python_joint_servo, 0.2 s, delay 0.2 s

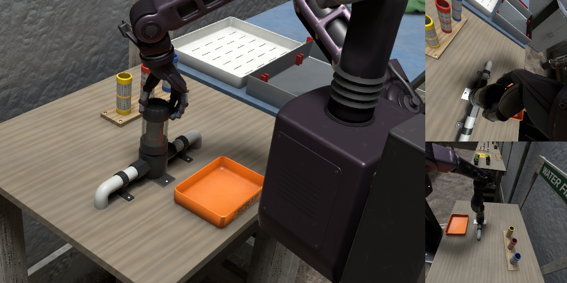R joints 126 6 -134 90 126 -75 159, 486 -24 162, 5 33 -94, -15 -93 -33, 51, tips 13 10 104, 18 74 105, 3 73 105, -11 69 102, -23 70 92. Torso joints 604. Camera -293 624 765, 57 -61 -55, -67 -73 11
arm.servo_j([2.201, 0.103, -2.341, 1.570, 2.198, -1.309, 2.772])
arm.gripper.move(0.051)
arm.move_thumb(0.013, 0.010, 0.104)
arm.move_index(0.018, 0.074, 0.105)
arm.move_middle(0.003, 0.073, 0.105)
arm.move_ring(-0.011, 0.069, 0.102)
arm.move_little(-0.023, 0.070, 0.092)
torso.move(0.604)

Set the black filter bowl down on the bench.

arm.servo_j([2.194, 0.227, -2.264, 1.719, 1.890, -1.174, 2.072])
arm.gripper.move(0.036)
arm.move_thumb(0.016, 0.049, 0.092)
arm.move_index(0.017, 0.048, 0.101)
arm.move_middle(0.004, 0.058, 0.102)
arm.move_ring(-0.011, 0.066, 0.102)
arm.move_little(-0.023, 0.068, 0.092)
